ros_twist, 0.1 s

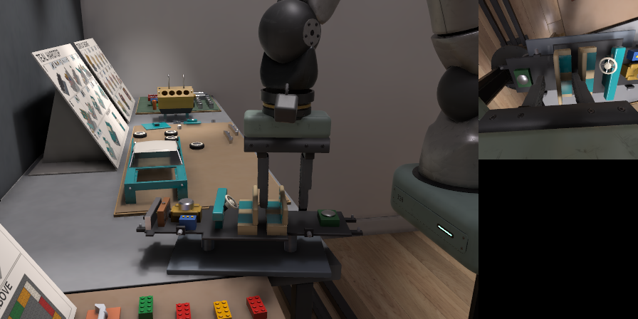R 421 140 89, 0 0 -100, 98 -20 0, 44. Base. Camera 581 687 323, -17 -94 -30, -98 17 0

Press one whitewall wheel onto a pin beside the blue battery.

twist: {linear: {x: 0.014, y: -0.034, z: 0.108}, angular: {x: 0.06, y: -0.05, z: -0.26}}
gripper: {position: 0.044}
cmd_vel: {linear: {x: 0.000, y: 0.000}, angular: {z: 0.00}}
